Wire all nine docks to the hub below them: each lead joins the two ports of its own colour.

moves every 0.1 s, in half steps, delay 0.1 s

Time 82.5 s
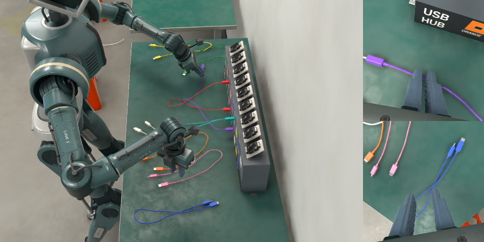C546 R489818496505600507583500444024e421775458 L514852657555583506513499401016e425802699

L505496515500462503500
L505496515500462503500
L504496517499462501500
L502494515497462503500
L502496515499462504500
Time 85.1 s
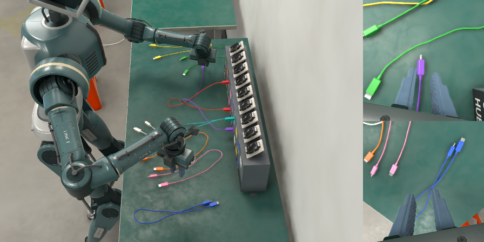C546 R489818496505600507583500444024e421775458 L516852674501588547599506487021e446807673

L498522511500482506500
L497524506500490503500
L499522501
L500514500
hold
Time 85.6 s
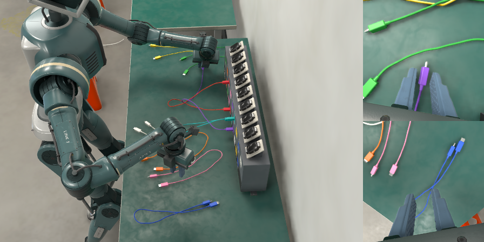C546 R489818496505600507583500444024e421775458 L515858676492588547599510499021e448807670

hold
L500500500500500500479
hold
hold
hold
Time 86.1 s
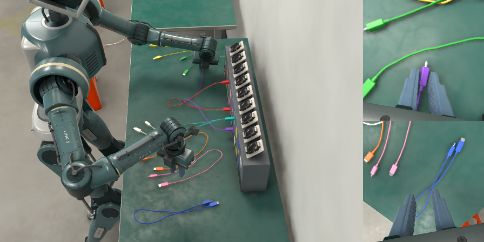C546 R489818496505600507583500444024e421775458 L515858676492588547599510498011e448807670

hold
hold
L500482500
L498468496500504500500e499494516
L483468482501516499500e482504526
L468480466501530499500
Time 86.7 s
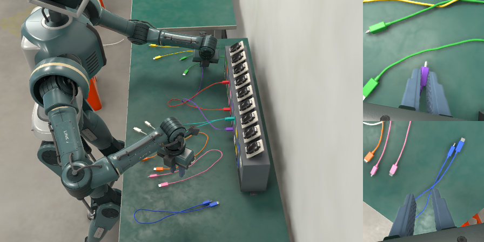C546 R489818496505600507583500444024e421775458 L515854676494588547599509496010e447806673

L461490460499538499500
L459492458499540499500
L458492457499540499500
L458492457499538499500
L459492458499538499500
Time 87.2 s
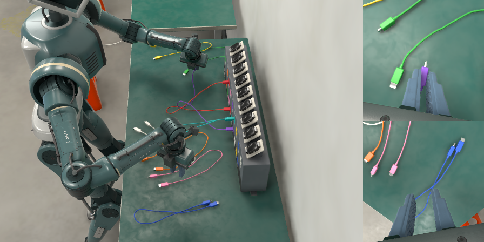C546 R489818496505600507583500444024e421775458 L505851665512588546592507462009e435811681

L461494457499540499500
L461494457499540499500
L459492455499540499500e476496527
L458492457499540499500
L459492455499540499500
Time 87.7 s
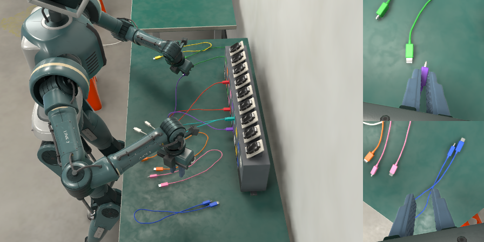C546 R489818496505600507583500444024e421775458 L494848653529588537573505432009e427811688

L459492455497538500500
L461492457497538500500
L459494455497540500500
L458492457499540499500
L459492455499540499500
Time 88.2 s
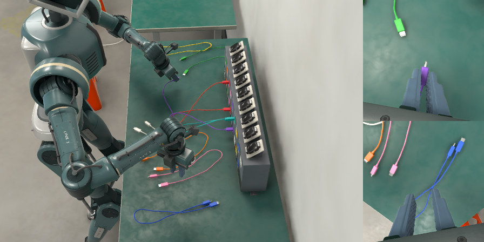C546 R489818496505600507583500444024e421775458 L483846641541588523544503410009e422810692

L461492457497540500500
L459492455497540500500
L459488458497538500500e494488516
L467472465497532500500e505486510
L480454471499522501500e517490505
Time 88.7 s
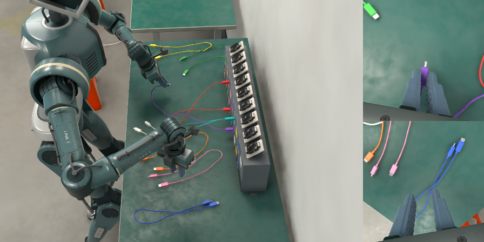C546 R489818496505600507583500444024e421775458 L472843630547588506510501401009e420808696

L507442477499512501500
L537442477497504500500
L571458469494500500500
L596476459494500500500
L605484452493500502500
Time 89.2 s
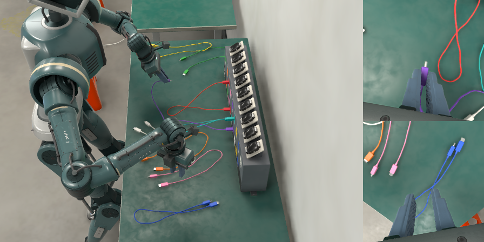C546 R489818496505600507583500444024e421775458 L481831623546589499503498400009e433808688

L603484448493500502500
L602482443492500500500
L599480438491500498500
L593484433490500499500e559480432
L585486423490500499500
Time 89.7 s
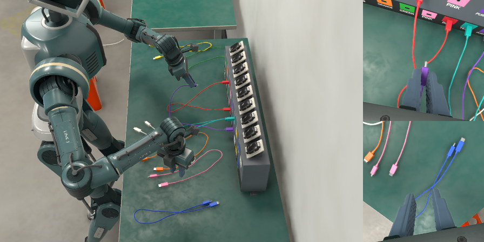C546 R489818496505600507583500444024e421775458 L507826608546589494502491400009e449805670

L568490418489500501500
L551496416487500499500
L539512427489500498500
L531528442491500498500
L524536465
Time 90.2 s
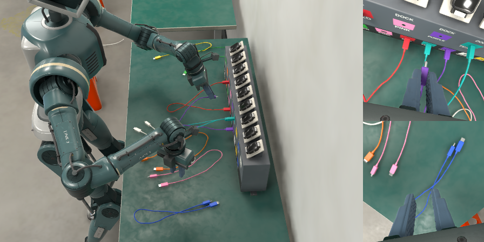C546 R489818496505600507583500444024e421775458 L522826589545588485502482402009e457803653

L518538486
L508524500
L501510501
hold
hold
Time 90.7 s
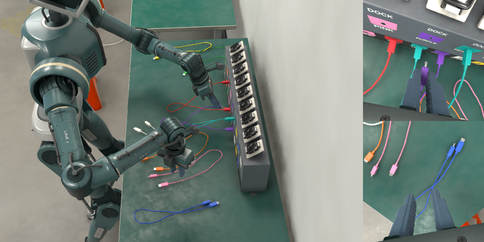C546 R489818496505600507583500444024e421775458 L525832586546588484502481402009e456804652

hold
L507500501503500500500
L516498501510500501500
L527494500517500502500
L533492500523500502500
L531496501521500500500
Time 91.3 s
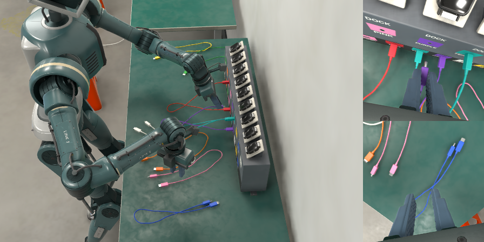C546 R489818496505600507583500444024e421775458 L529832586545589491502489401009e460799646

L524498503515500498500
L516500503
L511502499503500500500
L510506501
L510504501
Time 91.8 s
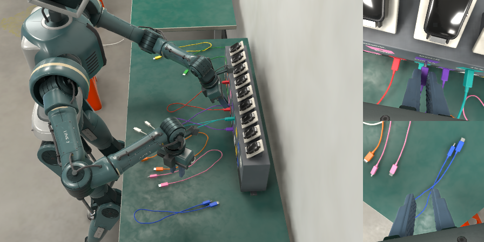C546 R489818496505600507583500444024e421775458 L535832586545589500502499400009e462796642

L513502501
L516500501
hold
L514502502
hold
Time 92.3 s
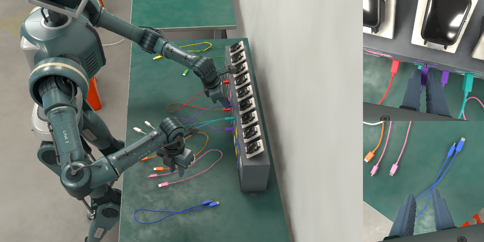C546 R489818496505600507583500444024e421775458 L536832586544590500502499400009e463795641

hold
L510500501499500501500
L507500501497500506500
L513500501499500504500
L520500502
L528500501
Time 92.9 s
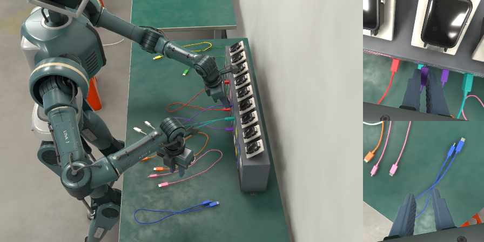C546 R489818496505600507583500444024e421775458 L536832586540592500502499400009e464793639

L534502501500500492500
L536502502
L530502503
L517500502500500494500
L507500501499500499500
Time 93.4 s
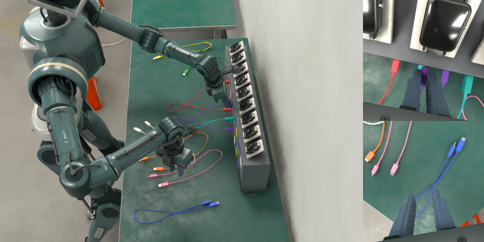C546 R489818496505600507583500444024e421775458 L536832586539592500502499400009e464793639

L504500501
hold
hold
L504500501499500499511
hold
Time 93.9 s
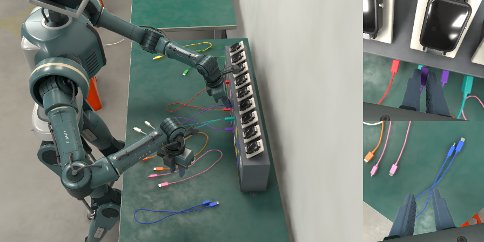C546 R489818496505600507583500444024e421775458 L536832586539592500503499400011e464793639

hold
hold
L499496499e504494504
L493484499
L487470502500502500504
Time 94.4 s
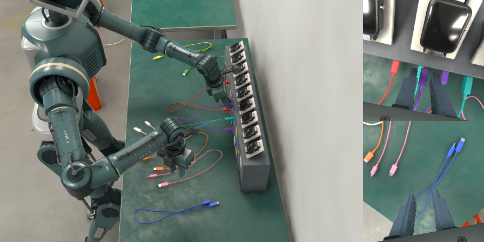C546 R489818496505600507583500444024e421775458 L536830586540592500502499400020e464792640

L475458516500510500500
L466454529500520500500
L467472543500530500500
L473492551500536500500
L476504557500540500500
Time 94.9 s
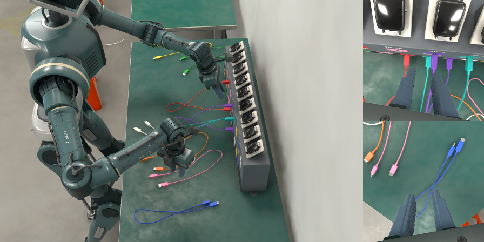C546 R489818496505600507583500444024e421775458 L529822594540592492483499402024e462794654

L478506558500540500500
L478506558499540499500
L478504555499540499500
L476504557500540500500
L478504555500538500500
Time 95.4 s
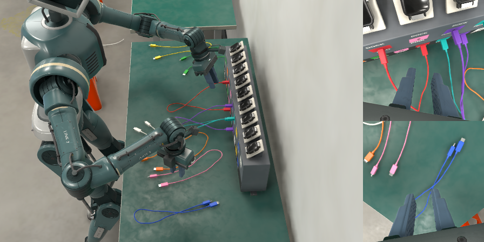C546 R489818496505600507583500444024e421775458 L523823609535591478448499414024e455796673

L480504549499534499500
L481504542499532499500
L481504542500530500500e477488547
L481504545500532500500
L479504551499534499500
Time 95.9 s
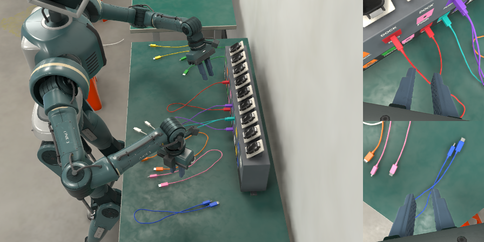C546 R489818496505600507583500444024e421775458 L517824621528591468425500433024e448794687

L478504555497538500500
L476506557497540500500
L476506557499540499500
L476508557499540499500
L476506557500540500500
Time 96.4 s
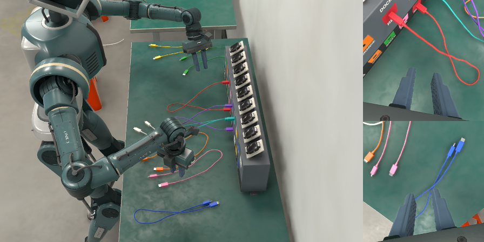C546 R489818496505600507583500444024e421775458 L511826636516590459407500463024e440792697

L475512558500540500500
L476514557497540500500
L475520555497540500500
L475524555499540499500
L475532555500540500500
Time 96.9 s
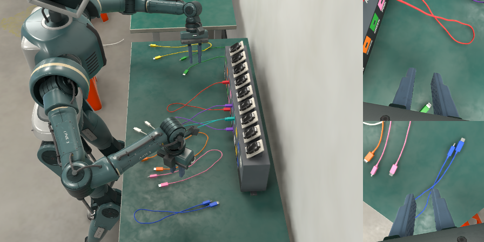C546 R489818496505600507583500444024e421775458 L505830650501589454400500499024e435789702

L475538555500540500500
L473542554497540500500
L475544555497540500500
L476548554500538500500
L479548548500536500500
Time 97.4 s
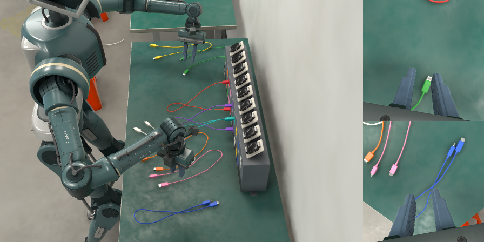C546 R489818496505600507583500444024e421775458 L498841665484588456406500533024e433790703

L485546532500524500500
L494540516500512500500
L499526504
hold
L500500500
